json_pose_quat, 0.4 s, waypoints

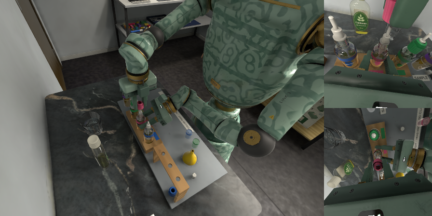R 505 -15 178, 0 0 -100, -100 -7 0, 25. L 504 -15 71, 87 -14 -47, -16 -99 0, 36. Base. Camera 645 369 607, -35 -57 -74, -88 47 6
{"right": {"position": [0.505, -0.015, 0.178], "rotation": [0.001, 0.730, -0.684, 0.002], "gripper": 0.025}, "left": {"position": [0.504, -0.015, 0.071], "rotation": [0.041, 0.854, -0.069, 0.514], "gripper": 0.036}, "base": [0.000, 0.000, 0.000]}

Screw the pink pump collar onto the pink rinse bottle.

{"right": {"position": [0.505, -0.015, 0.166], "rotation": [0.001, 0.727, -0.687, 0.002], "gripper": 0.016}, "left": {"position": [0.504, -0.014, 0.070], "rotation": [0.040, 0.855, -0.072, 0.512], "gripper": 0.028}}
